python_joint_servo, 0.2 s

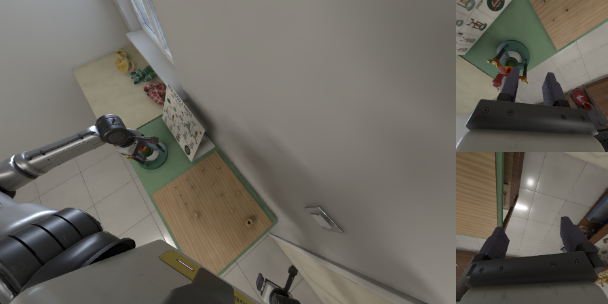R joints -58 15 -6 137 3 -78 15, 50 -250 203, 0 0 -100, 0 -100 0, 94. L joints -48 68 28 127 65 -82 -48, 263 477 355, -1 0 -100, -96 -29 1, 44. Torso joints 617. Base. Head 27 68. Camera 211 26 961, 33 17 -93, 46 -89 0
right.servo_j([-1.012, 0.268, -0.101, 2.386, 0.054, -1.354, 0.270])
right.gripper.move(0.094)
left.servo_j([-0.838, 1.184, 0.480, 2.217, 1.130, -1.435, -0.842])
left.gripper.move(0.044)
torso.move(0.617)
base.move(0.000, 0.000, 0.000)
head.move(0.476, 1.186)

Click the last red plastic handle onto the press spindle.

finish()
